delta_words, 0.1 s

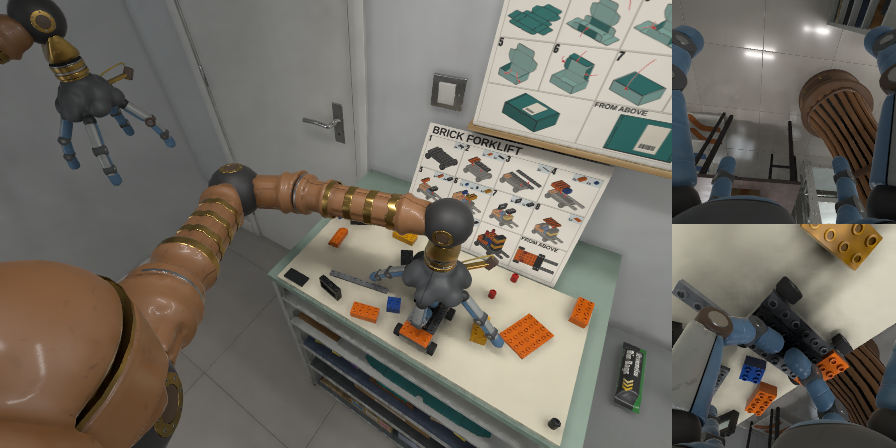R 149 697 393, 0 100 0, -59 0 -80, 9, tips 0 -14 161, 146 0 158, 0 14 161, -146 0 158. L -550 413 689, 0 100 0, 96 0 29, 195, tips 0 110 179, 110 0 179, 0 -110 179, -110 0 179. Base. Camera 748, -6 71 70, 100 9 0

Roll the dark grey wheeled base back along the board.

R right 5 down 2 away 6 open 6t500498502i500500500m500503503r499500500 L right 0 B500500500
